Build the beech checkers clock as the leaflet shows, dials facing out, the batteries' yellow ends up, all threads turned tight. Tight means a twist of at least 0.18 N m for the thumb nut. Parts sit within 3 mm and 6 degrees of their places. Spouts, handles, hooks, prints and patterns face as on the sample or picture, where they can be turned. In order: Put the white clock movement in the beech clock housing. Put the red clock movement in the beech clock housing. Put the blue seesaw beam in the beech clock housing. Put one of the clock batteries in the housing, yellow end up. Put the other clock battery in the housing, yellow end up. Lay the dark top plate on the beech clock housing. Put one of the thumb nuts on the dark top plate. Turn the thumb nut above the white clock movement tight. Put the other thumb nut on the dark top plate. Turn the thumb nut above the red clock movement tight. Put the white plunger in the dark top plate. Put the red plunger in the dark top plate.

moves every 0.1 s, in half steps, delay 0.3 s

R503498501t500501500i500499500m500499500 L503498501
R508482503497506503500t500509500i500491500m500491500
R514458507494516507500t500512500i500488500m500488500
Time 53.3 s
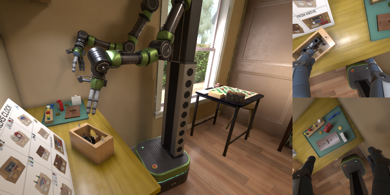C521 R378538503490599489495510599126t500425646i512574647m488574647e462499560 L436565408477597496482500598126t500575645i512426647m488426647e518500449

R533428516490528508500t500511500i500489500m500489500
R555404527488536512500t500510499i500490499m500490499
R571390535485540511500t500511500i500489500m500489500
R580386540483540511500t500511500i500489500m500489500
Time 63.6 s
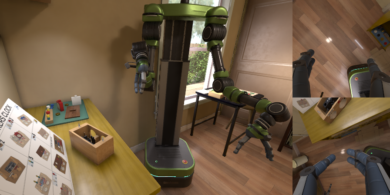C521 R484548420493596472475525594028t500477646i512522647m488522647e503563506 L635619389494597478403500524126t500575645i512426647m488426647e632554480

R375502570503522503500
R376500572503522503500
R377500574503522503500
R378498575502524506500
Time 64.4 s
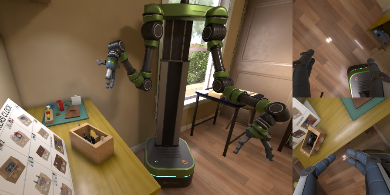C521 R439549444483596478501522598028t500477646i512522647m488522647e494563510 L635619389494597478403500524126t500575645i512426647m488426647e632554480

R386496585500524506500
R389496586499526507500
R391496587499526507500
R397496585498528510500
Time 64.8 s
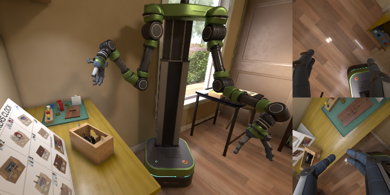C521 R419549459478596482514522597028t500477646i512522647m488522647e487562511 L635619389494597478403500524126t500575645i512426647m488426647e632554480

R410496579498528510500
R427494568498528510500
R451494549498524510500
R471494530498520510500
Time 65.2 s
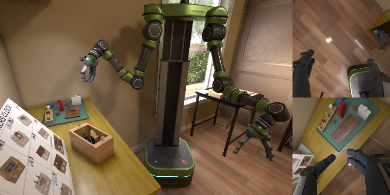C521 R402548471472595484527524593028t500477646i512522647m488522647e480560514 L635618389494597478403500524126t500575645i512426647m488426647e632554480

hold
R497498508
hold
hold
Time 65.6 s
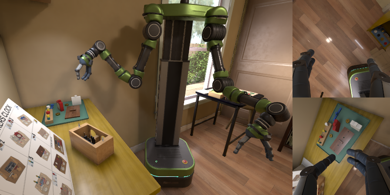C521 R393548479465593487538527588028t500477646i512522647m488522647e480560516 L635618389494597478403500524126t500575645i512426647m488426647e632554480

hold
hold
R503498501
R504498500
R504498500
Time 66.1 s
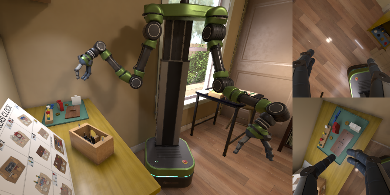C521 R392548480464593487539527588028t500477646i512522647m488522647e480560516 L635618389494597478403500524126t500575645i512426647m488426647e632554480

R504498500
hold
hold
hold
R488520512502506488500
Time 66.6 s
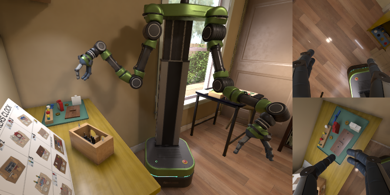C521 R393547479464593487539527588028t500477646i512522647m488522647e480560516 L635619389494597478403500524126t500575645i512426647m488426647e632554480

R471542525504510479500
R444560547506514469500
R421568566508516466500
R407570578509516466500
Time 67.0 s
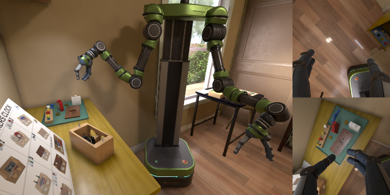C521 R391551481469595489543524587028t500477646i512522647m488522647e479560516 L635619389494597478403500524126t500575645i512426647m488426647e632554480

R405568579508516468500
R416564573508514473500
R432558559508514477500
R454550541508512484500
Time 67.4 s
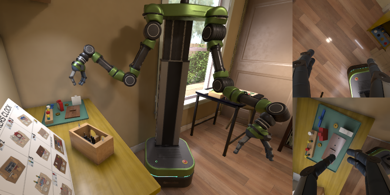C521 R377563493489599496555510583028t500477646i512522647m488522647e466554517 L635618389494597478403500524126t500575645i512426647m488426647e632554480

R475538523506510489500
R491522510
R498508505
hold
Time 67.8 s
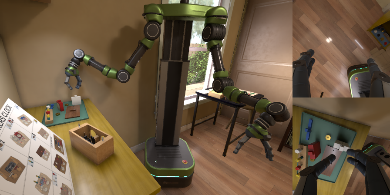C521 R367573501502600500561499579028t500477646i512522647m488522647e457549519 L635618389494597478403500524126t500575645i512426647m488426647e632554480

hold
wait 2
Rt500499500i500517500m500501500
Ri500520501
Ri500520501
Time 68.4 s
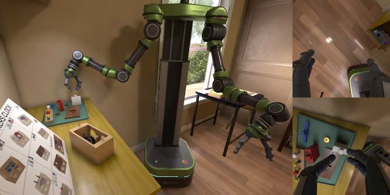C521 R367574502502600501562498578028t500477646i512522647m488522647e457549519 L635618389494597478403500524126t500575645i512426647m488426647e632554480

Ri500518499
hold
hold
hold
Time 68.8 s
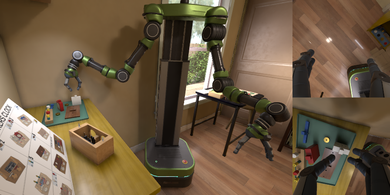C521 R367574502502600501562498578040t500476646i512543648m488523647e457549519 L635618389494597478403500524126t500575645i512426647m488426647e632554480

hold
hold
hold
hold
hold
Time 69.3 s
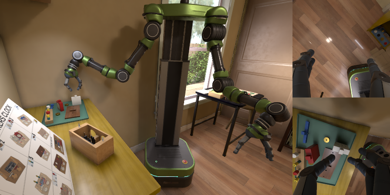C521 R367574502502600501562498578044t500476646i512551646m488523647e457549519 L635618389494597478403500524126t500575645i512426647m488426647e632554480

hold
R501514502
R503532501500502500500
R503550501
R504554500
R503548501
R503536501
hold
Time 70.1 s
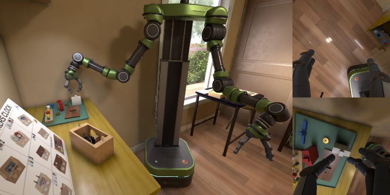C521 R366580501502600501563498578044t500476646i512551646m488523647e459550519 L635618389494597478403500524126t500575645i512426647m488426647e632554480

hold
R503502501
Rt500499500
Rt500498500
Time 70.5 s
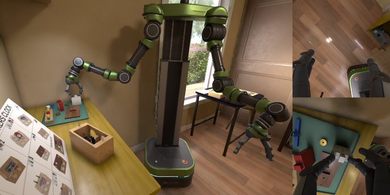C521 R367586501502600501563498578043t500477645i512551646m488523647e460551519 L635618389494597478403500524126t500575645i512426647m488426647e632554480

hold
R503500503t500497501
R503498503
Rt500497502
hold
Rt500499501
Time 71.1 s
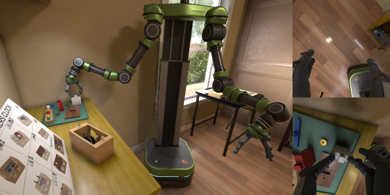C521 R367586501502600501563498578044t500475645i512551646m488522647e460551519 L635619389494597478403500524126t500575645i512426647m488426647e632554480

R501500502t500501500
Rt500503499
Rt500504498
Rt500503498
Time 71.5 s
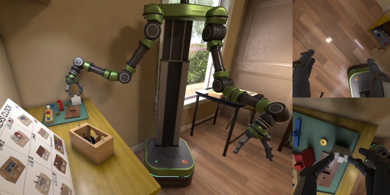C521 R367586501502600501563498578045t500475646i512551646m488522647e460551519 L635618389494597478403500524126t500575645i512426647m488426647e632554480

Rt500502498
R503496501t500499500
Rt500498501
hold
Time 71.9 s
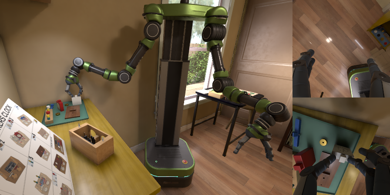C521 R367586501502600501563498578041t500479644i512551646m488522647e460551519 L635618389494597478403500524126t500575645i512426647m488426647e632554480

Rt500498501
hold
Rt500508500m500491500
Rt500514498m500486496
Rt500515498m500485496
Rt500515497m500486495
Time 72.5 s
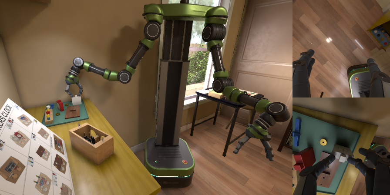C521 R367586501502600501563498578043t500476645i512551646m488522647e460551519 L635618389494597478403500524126t500575645i512426647m488426647e632554480

Rt500515496m500486494
Rt500516495m500485493
Rm500484493
hold
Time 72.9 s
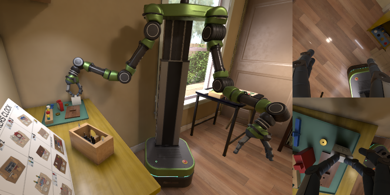C521 R367586501502600501563498578026t500489645i512551646m488514645e460551519 L635618389494597478403500524126t500575645i512426647m488426647e632554480

Rt500512495m500482492
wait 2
R502474504
R502454504501498502500
R501446502499490509500
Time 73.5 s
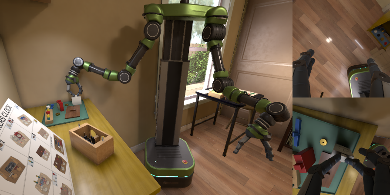C521 R367586501502600501563498578025t500491645i512551646m488515646e460551519 L635618389494597478403500524126t500575645i512426647m488426647e632554480

R504456498498478516500
R505468496500462526500
R505474491501448534500
R505478485505440537500
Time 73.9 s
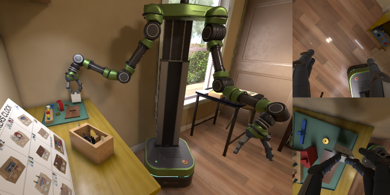C521 R366578501498600501558501581025t500491645i512551646m488515646e459551519 L635618389494597478403500524126t500575645i512426647m488426647e632554480

R502476480506438541500
R504478472510436539500
R503478466513436540500
R503478460516436539500
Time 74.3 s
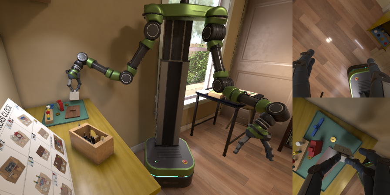C521 R366574499476597499527508596025t500491645i512551646m488515646e464554520 L635618389494597478403500524126t500575645i512426647m488426647e632554480

R503478455518438538500
R502476449522438536500
R505478444524438536500
R505478439526438535500
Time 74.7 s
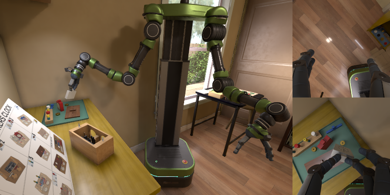C521 R366570490453588493483498598025t500491645i512551646m488515646e468555519 L635618389494597478403500524126t500575645i512426647m488426647e632554480

R508478436526438535500
R511480433528438536500
R513480427530440535500
R516480424532440534500
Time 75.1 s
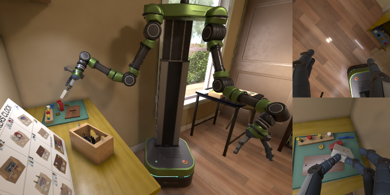C521 R366567481440579487454479586025t500491645i512551646m488515646e469556515 L635618389494597478403500524126t500575645i512426647m488426647e632554480

R516478419534442534500
R520478418534442535500
R524480414536442535500
R528480412538444534500
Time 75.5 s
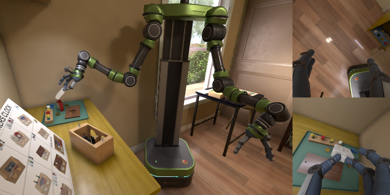C521 R368563467431569477434453559025t500491645i512551646m488515646e469555511 L635618389494597478403500524126t500575645i512426647m488426647e632554480

R532480411538444534500
R537480408538444534500
R541482407540444533500
R547482406540444533500
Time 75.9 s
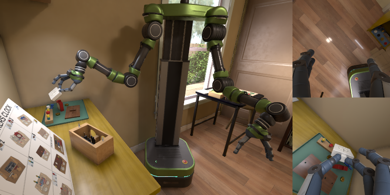C521 R373559449427559465434427516025t500491645i512551646m488515646e470555504 L635618389494597478403500524126t500575645i512426647m488426647e631554480

R550484407542444532500
R556484407542446532500
R561486407541446530500
R568486408541446530500
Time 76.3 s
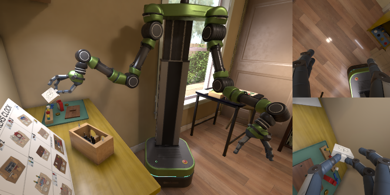C521 R380557434429555456448417481025t500491645i512551646m488515646e473554497 L635619389494597478403500524126t500575645i512426647m488426647e631554480

R571488411543444530500
R576488414544444527500
R580490416544444527500
R586492420543444525500
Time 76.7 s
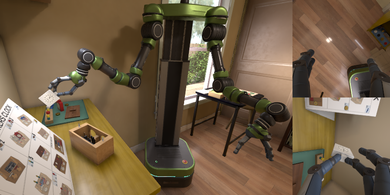C521 R393555415436555446480421442025t500491645i512551646m488515646e477553490 L635619389494597478403500524126t500575645i512426647m488426647e631554480

R587494424542442523500
R589494428543442521500
R591496433545442520500
R593498437545442518500
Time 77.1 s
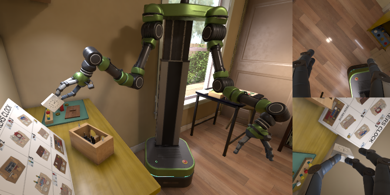C521 R406554402446560442511436424025t500491645i512551646m488515646e481552483 L635619389494597478403500524126t500575645i512426647m488426647e631554480

R595500443546440515500
R593502448546440511500
R591506453547440508500
R587508459547442504500
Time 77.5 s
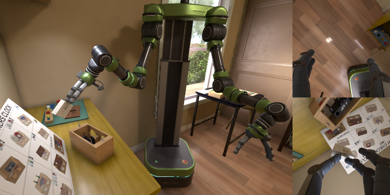C521 R425554389461573443549464421025t500491645i512551646m488515646e486550476 L635619389494597478403500524126t500575645i512426647m488426647e631554480

R583510465548442501500
R576514470549442499500
R568516476550442496500
R557518480551446492500
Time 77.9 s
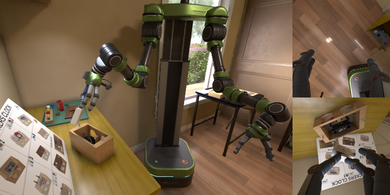C521 R438556383476585454573485434025t500491645i512551646m488515646e490546469 L635619389494597478403500524126t500575645i512426647m488426647e631554480

R546520485549450488500
R533520490544456486500
R521518493538464486500
R510514498530474489500
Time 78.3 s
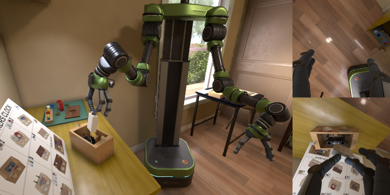C521 R449560379491597477591499459025t500491645i512551646m488515646e492541461 L635619389494597478403500524126t500575645i512426647m488426647e631554480

R504510500522482491500
hold
R501500502
hold
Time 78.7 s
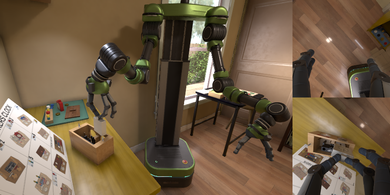C521 R452563378501600497597498476025t500491645i512551646m488515646e491535455 L635619389494597478403500524126t500575645i512426647m488426647e631554480

hold
R499500503500498500500
R497504503500492500500
R495508504500488500500
R495510504498488501500
R495510504498490501500
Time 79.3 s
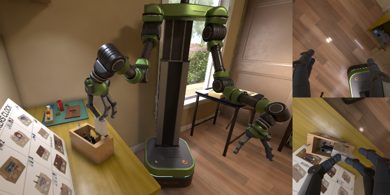C521 R452564379502600499598498480025t500491645i512551646m488515646e490535455 L635619389494597478403500524126t500575645i512426647m488426647e631554480

R499510503
R499510503
R501512502
R501512502
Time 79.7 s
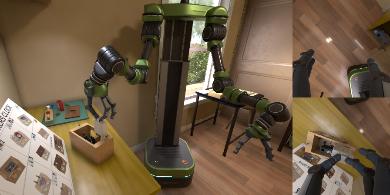C521 R451566379502600498599498486025t500491645i512551646m488515646e490536457 L635619389494597478403500524126t500575645i512426647m488426647e631554480

R501512502
R502510504
R502510504
R502510504
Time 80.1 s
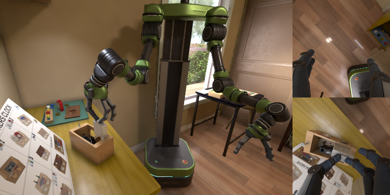C521 R451568379502600498599498486025t500491645i512551646m488515646e490537457 L635619389494597478403500524126t500575645i512426647m488426647e631554480

R503512501
R503512501
R501512502
R501510502
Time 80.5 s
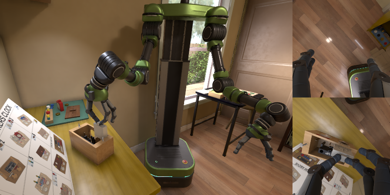C521 R452570379502600498599498486025t500491645i512551646m488515646e491538458 L635619389494597478403500524126t500575645i512426647m488426647e631554480

R501510502
R501510502
R501512502
R499512503
